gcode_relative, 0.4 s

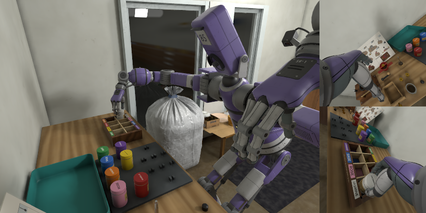R 551 -455 96, 2 -1 -100, 62 78 1, 43, tips 16 16 124, 24 74 125, 7 74 125, -10 44 56. L 436 442 359, 0 0 -100, -100 0 0, 96, tips 15 12 123, 21 -106 124, 4 -106 125, -13 -107 122. Base. Camera 700 628 528, -34 -87 -36, -93 37 -3

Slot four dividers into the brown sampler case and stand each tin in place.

T1 G91 G1 X0.1 Y0.0 Z-17.2 A0.0 B0.0 C0.0 S28.3
